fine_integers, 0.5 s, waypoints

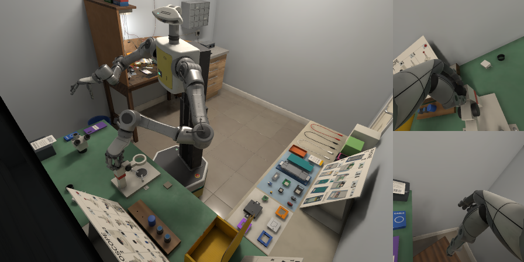R 604 -278 204, 35 -3 -94, 85 -42 32, 104, tips 9 -10 133, 25 112 135, 6 113 135, -11 113 131. L 580 422 187, 1 -1 -100, -86 -51 0, 27, tips 15 -29 135, 26 -70 136, 7 -73 136, -10 -43 71. Base. Camera 674 1176 956, -46 -64 -62, -84 54 7
60386,-27818,20406,24482,15574,4155,10370,876,-999,13307,2487,11232,13489,649,11273,13533,-1135,11313,13133,58026,42190,18657,27240,-15587,174,2651,1494,-2885,13464,2574,-7007,13600,681,-7304,13617,-1045,-4335,7095,0,0,0

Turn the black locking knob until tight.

60293,-27763,20473,24471,15572,4160,10370,877,-993,13308,2491,11221,13493,655,11266,13535,-1140,11305,13136,57908,42164,18546,20641,-23640,-31,840,1700,-5021,12861,2454,-6043,13294,678,-6165,13183,-1045,-4340,6678,4,-1,0
